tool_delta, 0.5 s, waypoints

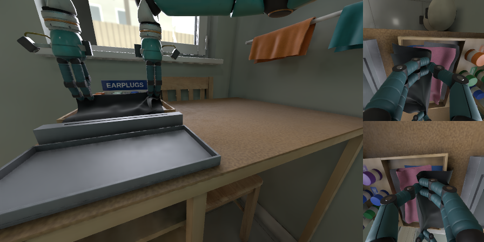R -93 41 409, -5 99 11, 35 12 -93, 0, tips 0 -13 143, 12 -1 145, -12 -1 144. L -269 44 341, -4 99 11, -34 -12 93, 0, tips 0 16 144, 12 4 145, -12 4 144. Base. Head -19 19. Camera 123, 0 32 95, 100 0 0

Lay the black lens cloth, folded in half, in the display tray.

R500479521503500501500t500514493i500490495m500489494 L501521521497500500500t500486494i500509495m500510495 E501500
